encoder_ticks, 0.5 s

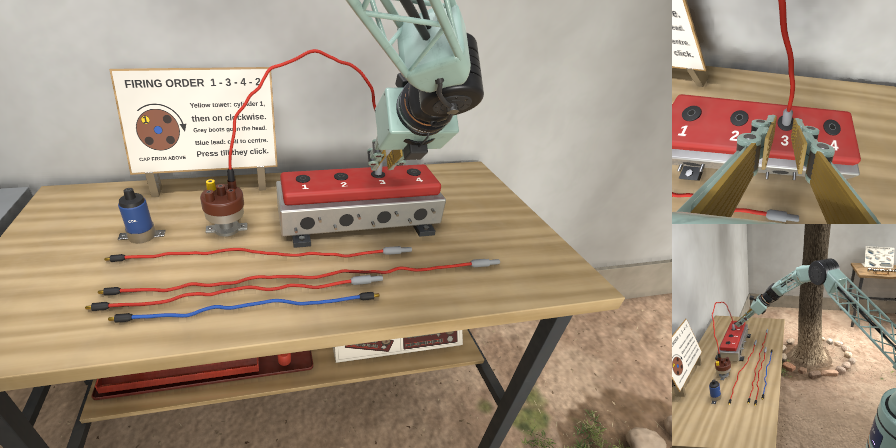R joints 50 61 65 59 38 -91, 908 -764 181, 70 -1 -72, -3 -100 -2, 26. Torso joints 157. Base. Camera 150 -496 569, 80 -17 -58, -19 -98 3
2614,2741,2788,2720,2475,1014,26,157,0,0,2048

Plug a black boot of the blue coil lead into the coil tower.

2594,2700,2827,2535,2528,1392,26,157,0,0,2048
